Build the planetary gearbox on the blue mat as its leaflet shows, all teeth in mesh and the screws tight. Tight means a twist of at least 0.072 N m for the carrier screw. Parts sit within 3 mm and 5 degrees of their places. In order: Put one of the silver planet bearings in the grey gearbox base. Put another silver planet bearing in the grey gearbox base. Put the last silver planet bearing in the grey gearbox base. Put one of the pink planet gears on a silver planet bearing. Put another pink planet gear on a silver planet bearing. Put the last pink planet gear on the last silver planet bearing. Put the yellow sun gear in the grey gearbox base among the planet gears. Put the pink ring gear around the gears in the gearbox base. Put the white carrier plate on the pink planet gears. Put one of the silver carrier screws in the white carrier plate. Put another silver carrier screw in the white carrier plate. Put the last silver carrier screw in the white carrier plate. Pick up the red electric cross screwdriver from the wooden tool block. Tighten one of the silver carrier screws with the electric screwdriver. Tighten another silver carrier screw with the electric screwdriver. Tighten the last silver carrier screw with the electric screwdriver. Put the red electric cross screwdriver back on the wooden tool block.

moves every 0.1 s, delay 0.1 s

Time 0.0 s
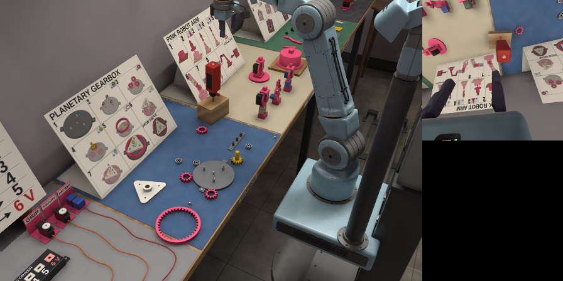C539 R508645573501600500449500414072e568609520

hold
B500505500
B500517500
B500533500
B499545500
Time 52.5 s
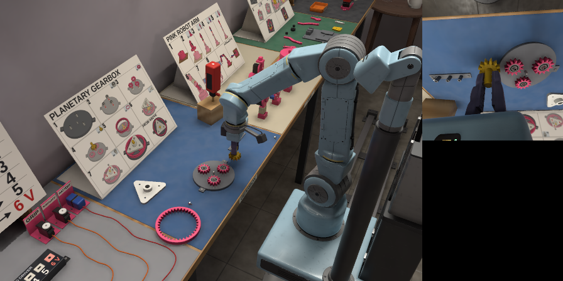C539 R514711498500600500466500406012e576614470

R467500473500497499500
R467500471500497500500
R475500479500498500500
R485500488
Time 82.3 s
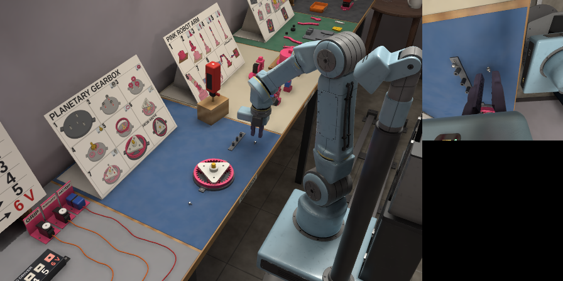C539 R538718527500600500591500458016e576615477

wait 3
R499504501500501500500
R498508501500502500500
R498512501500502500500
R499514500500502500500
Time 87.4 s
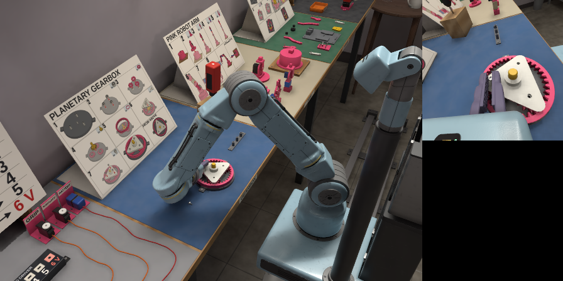C539 R492715491547532583587501451008e518638470

R500504500
hold
hold
hold
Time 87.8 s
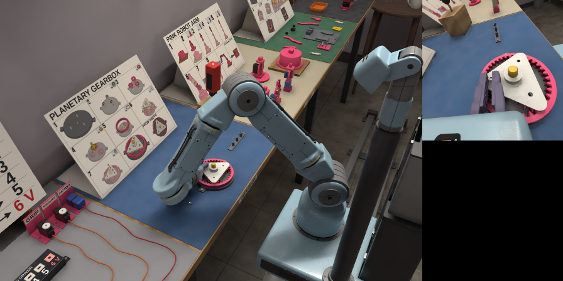C539 R492716491546532583587501451008e517639471

hold
hold
R500500501
hold
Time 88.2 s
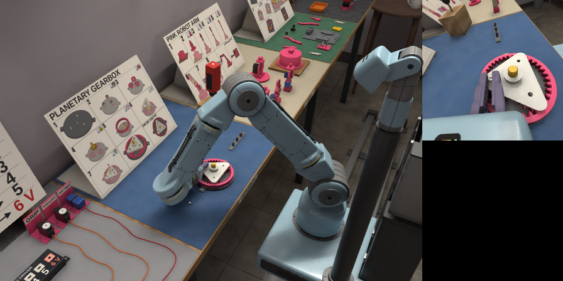C539 R492716491546532583587501451008e517639471

hold
R500500501500500500510
R500500501500500500507
hold
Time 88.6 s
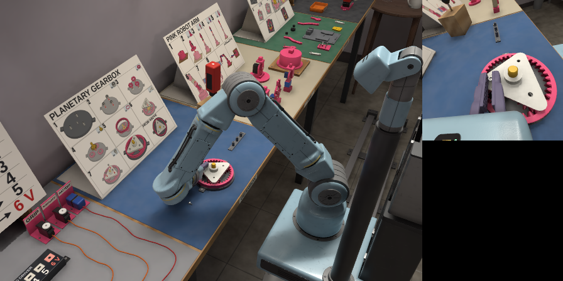C539 R492716491547532583587501451011e517639471

hold
R499498500
R499495497
R498491497498500502500
R498489501495500504500
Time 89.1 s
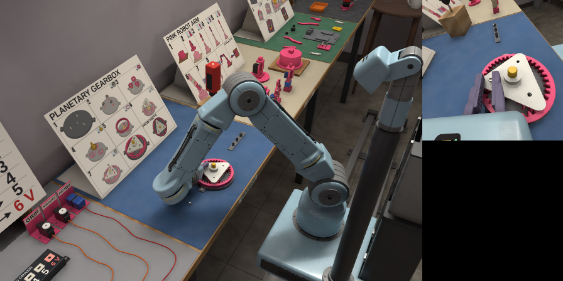C539 R492715491547532582587501451015e518638470

R501487511489500506500
R504485522482500510500
R508486532477500513500
R512490538476499513500e554474528
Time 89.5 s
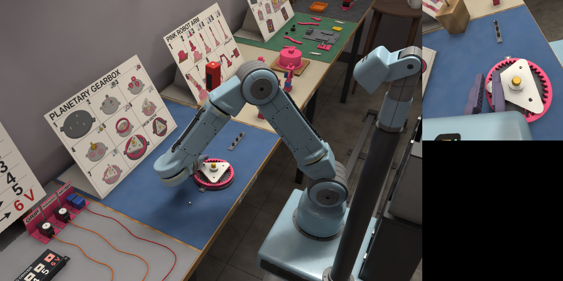C539 R492711494544545578587501450015e528631476

R515494541477499513500
R518498544478500512500
R521502545479500511500
R522505547480498511500
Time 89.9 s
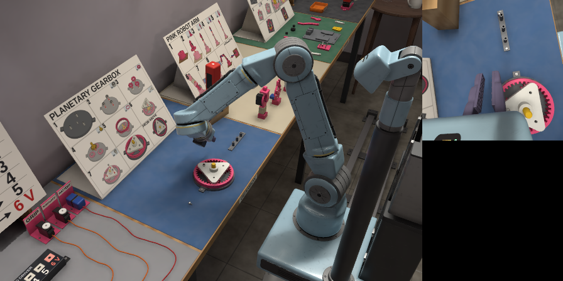C539 R499707513530579553587500450015e551621485

R523505546480496511500
R523506539481490509500
R523507530483483507500
R522508523486478506500
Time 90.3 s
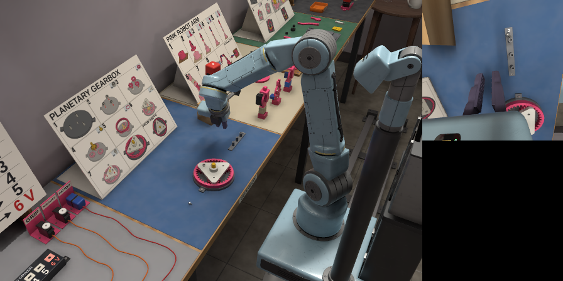C539 R509710532514595528590499457015e565618488

R521508516488475504500
R521508510490471502500
R520509507491470500500
R519509506491470499500
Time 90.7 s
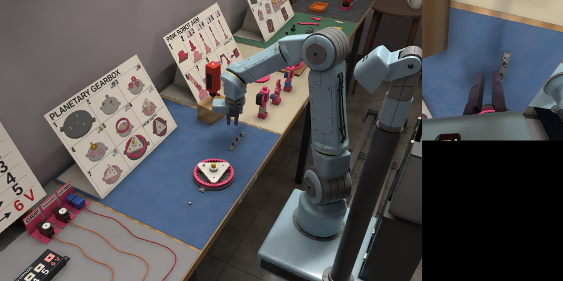C539 R519713539501599511600500493015e571618491

R515507505493477499500
R510504503496485499500
R505502501498493499500
R502501501499497500500
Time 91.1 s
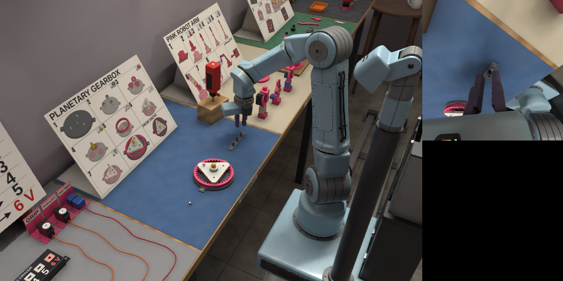C539 R525716541500600501596500527015e574618495

hold
hold
hold
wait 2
R500504500
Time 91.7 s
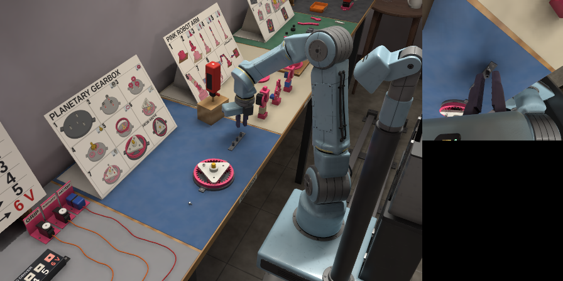C539 R526716541500600500595500530015e574618495

R499509500
R498513499
R498514499
R499512499500501499500
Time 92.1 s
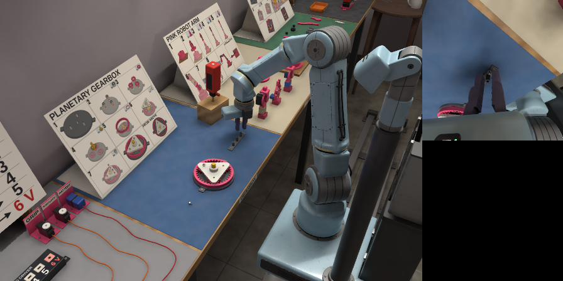C539 R525721541500600500595500530015e574619497

R500509500
R500505500500500500500
hold
hold
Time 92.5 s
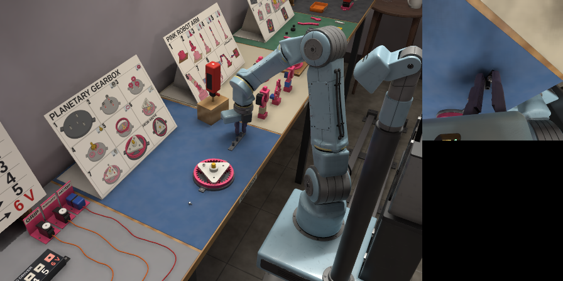C539 R525724541500600500596500529015e572620500

R500500500500500500485
hold
hold
hold
hold
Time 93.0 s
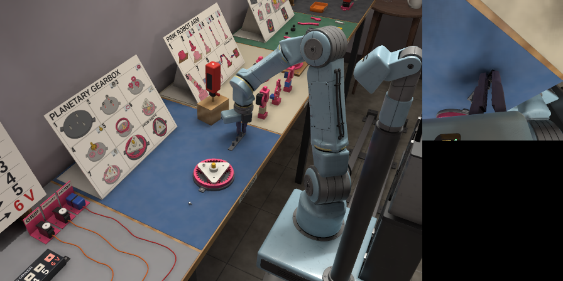C539 R525724541500600500596500529009e572620500

hold
hold
hold
R500494500
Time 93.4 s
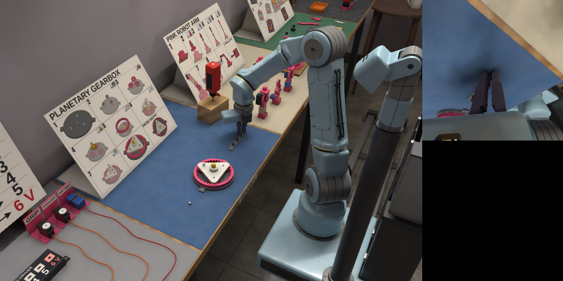C539 R525724541500600500596500529008e572620500

R499486498
R496476492504502501500
R493469485509504503500
R489472474515506504500
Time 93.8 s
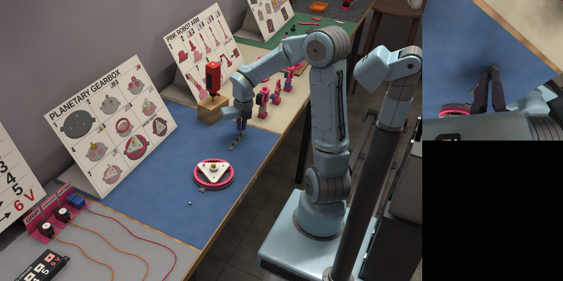C539 R524718540500600503596500528008e573618495

R486481468520508504500
R486490468520508504500
R488496471517507503500
R489499474516507503500
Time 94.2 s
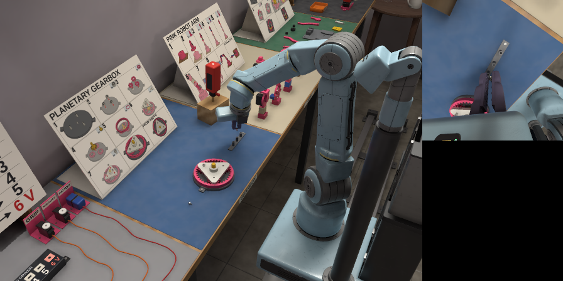C539 R519709527496596529598499518008e575614472

R489499473516507502500
R489499472517507501500
R489499473517507501500
R489498473517507501500
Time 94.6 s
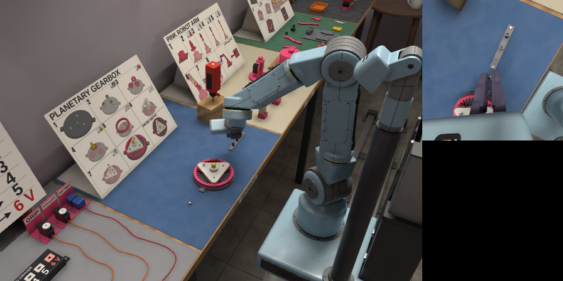C539 R514708515498585552600498507008e575614467

R489497474516507501500e478504528
R489498475516507501500e469508534
R491498476515507500500e460511531
R490498475515507499500e453514523
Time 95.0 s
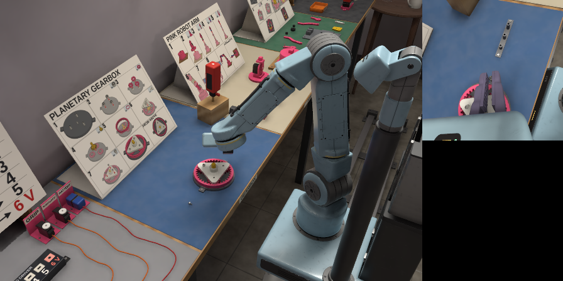C539 R509707505502572570600499498008e566616477

R491498475515507498500e449517515
R491499474516507497500e448519504
R492499474516507497500e450519492
R491501474516507497500
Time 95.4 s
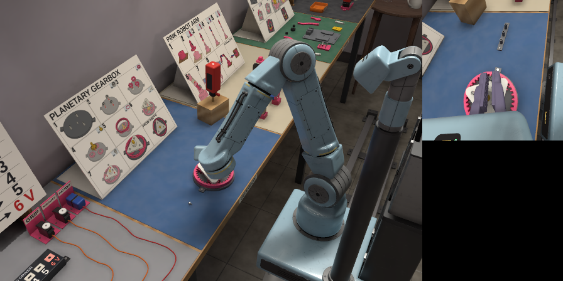C539 R504706493511551585599499487008e546623484

R491507473516507496500
R491512473515507496500
R493512480511505497500
R497510489506503498500
